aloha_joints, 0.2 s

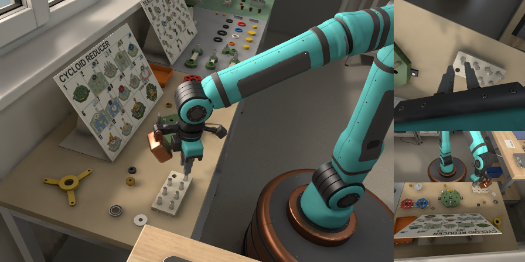R joints -24 0 117 0 62 -6, 572 229 797, 1 -1 -100, -50 86 -1, 23. Camera 461 851 1465, 11 -76 -64, -97 -23 10
[-0.424, 0.006, 2.042, -0.009, 1.087, -0.100, 0.21]

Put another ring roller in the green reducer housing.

[-0.441, 0.007, 2.048, -0.001, 1.080, -0.085, 0.21]
